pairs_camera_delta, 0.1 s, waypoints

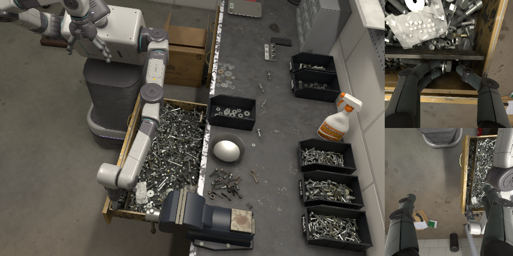R -388 -277 1170, -8 58 81, 99 15 -1, 126, tips 0 -75 146, 12 74 147, -12 74 147. L -300 300 1304, -2 56 83, -17 81 -56, 29, tips 0 23 145, 12 -23 147, -12 -23 147. Camera 1297, 8 -59 -81

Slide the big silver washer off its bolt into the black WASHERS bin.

R: position x=+0 y=+0 z=+0 rotation rx=-0.1 ry=+0.1 rz=+0.0 | L: position x=-1 y=+2 z=+6 rotation rx=-0.1 ry=+0.1 rz=+0.0 grip=+2 thumb thumb_x=+0 thumb_y=+2 thumb_z=+0 index index_x=+0 index_y=+0 index_z=+0 middle middle_x=+0 middle_y=+0 middle_z=+0
